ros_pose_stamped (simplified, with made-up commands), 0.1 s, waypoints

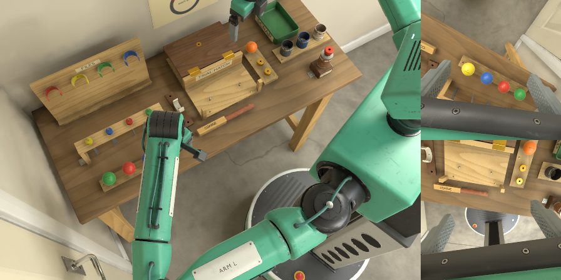R 538 -80 354, -1 0 -100, 0 -100 0, 110. L 451 336 247, 0 0 -100, 0 100 0, 110. Base. Camera 135 557 1261, 25 -30 -92, -76 -65 0
right_pose: {position: {x: 0.5383, y: -0.0804, z: 0.3537}, orientation: {x: 1.000, y: -0.001, z: -0.003, w: 0.001}}
right_gripper: {position: 0.1100}
left_pose: {position: {x: 0.4514, y: 0.3360, z: 0.2470}, orientation: {x: 0.000, y: -1.000, z: 0.000, w: 0.002}}
left_gripper: {position: 0.1100}
base: {forward: 0.0000, left: 0.0000, turn_left: 0.000}

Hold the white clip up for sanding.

right_pose: {position: {x: 0.5343, y: -0.0803, z: 0.3555}, orientation: {x: 1.000, y: 0.000, z: -0.001, w: 0.000}}
left_pose: {position: {x: 0.4481, y: 0.3358, z: 0.2489}, orientation: {x: 0.000, y: -1.000, z: 0.000, w: 0.001}}
base: {forward: 0.0358, left: -0.0158, turn_left: 0.000}
